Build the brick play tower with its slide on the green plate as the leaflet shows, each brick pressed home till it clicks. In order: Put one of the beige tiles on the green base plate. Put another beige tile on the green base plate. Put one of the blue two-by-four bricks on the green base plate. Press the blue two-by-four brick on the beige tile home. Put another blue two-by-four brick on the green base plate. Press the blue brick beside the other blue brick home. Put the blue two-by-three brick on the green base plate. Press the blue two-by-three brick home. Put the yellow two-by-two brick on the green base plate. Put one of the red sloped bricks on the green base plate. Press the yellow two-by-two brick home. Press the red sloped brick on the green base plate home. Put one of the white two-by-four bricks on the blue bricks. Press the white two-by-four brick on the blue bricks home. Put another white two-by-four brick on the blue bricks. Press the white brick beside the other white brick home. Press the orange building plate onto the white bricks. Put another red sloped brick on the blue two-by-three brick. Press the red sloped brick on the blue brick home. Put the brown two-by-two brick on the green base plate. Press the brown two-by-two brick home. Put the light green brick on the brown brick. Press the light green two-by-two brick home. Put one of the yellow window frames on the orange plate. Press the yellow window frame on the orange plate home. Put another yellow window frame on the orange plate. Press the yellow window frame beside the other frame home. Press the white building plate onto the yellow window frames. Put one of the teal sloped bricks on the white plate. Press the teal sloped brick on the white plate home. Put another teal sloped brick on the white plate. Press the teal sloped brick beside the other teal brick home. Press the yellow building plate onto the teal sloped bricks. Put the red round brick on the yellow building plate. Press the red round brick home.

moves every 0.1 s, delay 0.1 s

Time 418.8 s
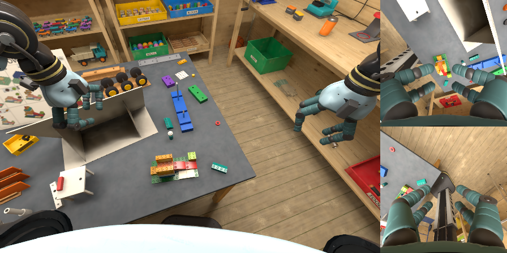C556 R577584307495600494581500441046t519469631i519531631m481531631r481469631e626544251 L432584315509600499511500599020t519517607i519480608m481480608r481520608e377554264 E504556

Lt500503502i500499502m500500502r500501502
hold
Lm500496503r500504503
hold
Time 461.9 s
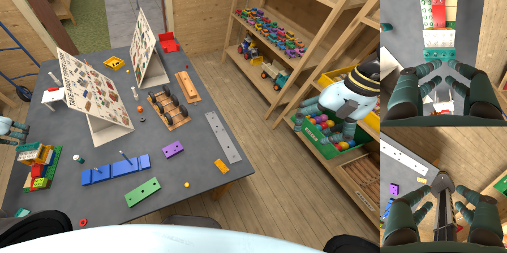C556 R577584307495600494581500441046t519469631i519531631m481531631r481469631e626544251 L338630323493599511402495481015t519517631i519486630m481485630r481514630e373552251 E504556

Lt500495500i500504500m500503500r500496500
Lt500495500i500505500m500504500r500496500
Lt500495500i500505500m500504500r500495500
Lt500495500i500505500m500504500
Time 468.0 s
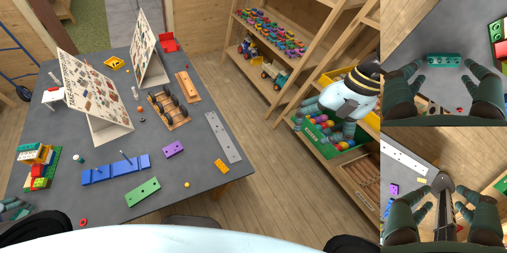C556 R577584307495600494581500441046t519469631i519531631m481531631r481469631e626544251 L349659258508600497531500595075t518546631i519454631m481454631r481546631e375542227 E504556

L501504499t500498500i500504500m500505500r500496500
Lt500488499i500519499m500520499r500481499
Lt500496500i500505500m500505500r500496500
Lt500495500i500505500m500504500r500495500
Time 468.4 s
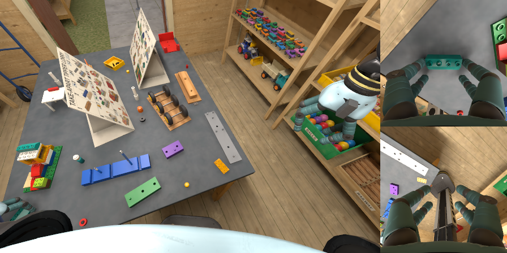C556 R577584307495600494581500441046t519469631i519531631m481531631r481469631e626544251 L349661258508600497531500595060t518539631i519463631m481466631r481534631e374543228 E504556

Lt500491499i500513498m500510498r500490498
Lt500481496i500529493m500527493r500473493
Lt500475495i500538488m500534489r500466489
Lt500482496i500530492m500519494r500481494
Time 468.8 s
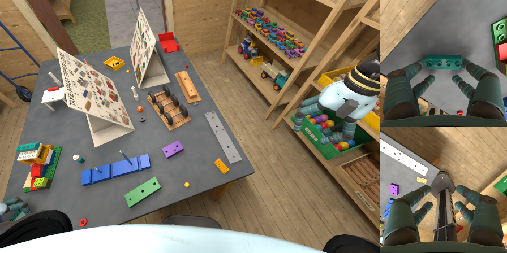C556 R577584307495600494581500441046t519469631i519531631m481531631r481469631e626544251 L349661258508600497531500595057t518537631i519463631m481486626r481514627e374543228 E504556

Lt500488499i500522496m500498502r500502502
Lt500492500i500516498m500484506r500516506
Lt500495500i500512499m500482506r500518506
Lt500496500i500508499m500485503r500515503
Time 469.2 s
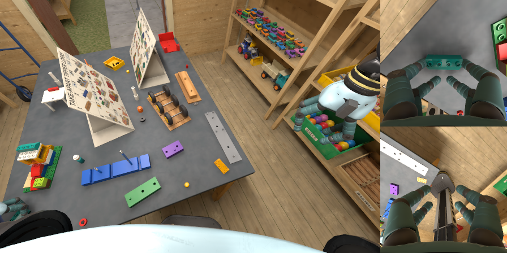C556 R577584307495600494581500441046t519469631i519531631m481531631r481469631e626544251 L349661258508600497531500595059t518538631i519463631m481481629r481519629e374543228 E504556

Lt500497500i500506500m500489502r500512502
Lt500498500i500505500m500492501r500509501
L500497499t500499500i500503500m500493501r500507501
L500494499r500505500e502497493
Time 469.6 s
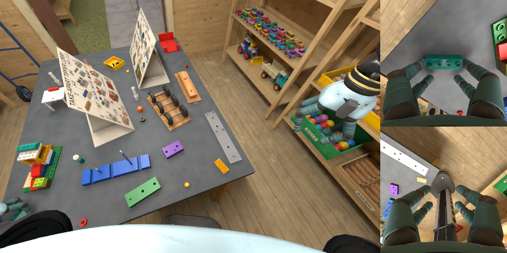C556 R577584307495600494581500441046t519469631i519531631m481531631r481469631e626544251 L349660258508600497531500595060t518539631i519463631m481470631r481531631e374543228 E504556

L500486500500501500500t500496500i500507499m500501500r500499500e503494489
L501475501500502500500t500492500i500512499m500507499r500492499
L500464506500508500500t500488499i500519497m500514497r500485497
L500455512500518500500
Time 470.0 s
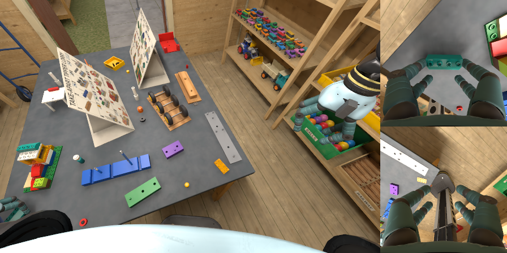C556 R577584307495600494581500441046t519469631i519531631m481531631r481469631e626544251 L349654259508600497534500594059t518538631i519463631m481474630r481527630e376539224 E504556

L499451523500527500500t500492499i500514498m500504499r500497499
L497450535500533500500t500494500i500510499m500495501r500505501
L496455546500536500500t500496500i500507499m500491502r500509502
L494462555500537500500t500497500i500505500m500491502r500509502
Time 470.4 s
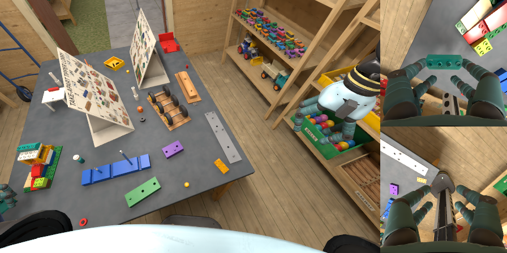C556 R577584307495600494581500441046t519469631i519531631m481531631r481469631e626544251 L347637269506600494564501577059t518539631i519463631m481475630r481525630e377535222 E504556

L494471562500537500500t500498500i500504500m500492501r500508501e491517526
L494479566500537499500t500499500i500503500m500494501r500506501
L495485565500536500500t500498500i500505499m500498500r500502500
L496490560500533500500t500494499i500510498m500505499r500496499
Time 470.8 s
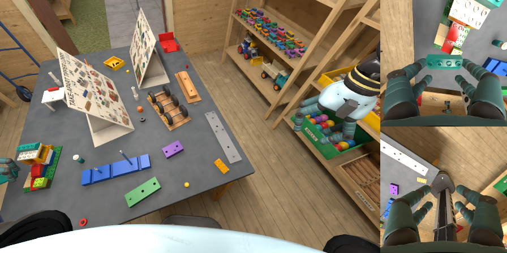C556 R577584307495600494581500441046t519469631i519531631m481531631r481469631e626544251 L345629290503600492590500543060t518539631i519463631m481468631r481532631e374541233 E504556

L497494551501526500500t500490499i500516498m500511498r500489498
L497496542501517500500t500487498i500519497m500514497r500486497
L498498529501509500500t500490499i500515498m500507499r500492499
L499498516t500490499m500502500r500498500
